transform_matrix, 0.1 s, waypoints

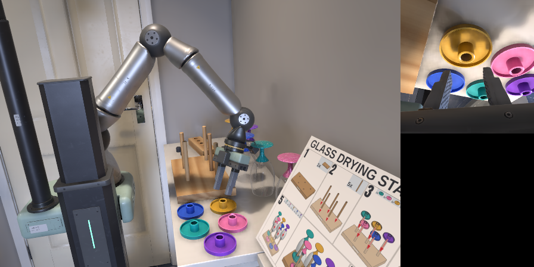R -132 -395 67, -20 38 -90, -88 -48 0, 42. Base. Camera -923 -211 489, 95 -15 -28, -18 -98 -8
matrix: 0.435 -0.878 -0.202 -0.132 -0.792 -0.479 0.379 -0.395 -0.429 -0.005 -0.903 0.067; gripper: 0.042
base: 0.000 0.000 0.000

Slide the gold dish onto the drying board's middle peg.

matrix: 0.435 -0.877 -0.202 -0.132 -0.793 -0.480 0.375 -0.394 -0.426 -0.003 -0.905 0.063
base: -0.001 0.000 0.000
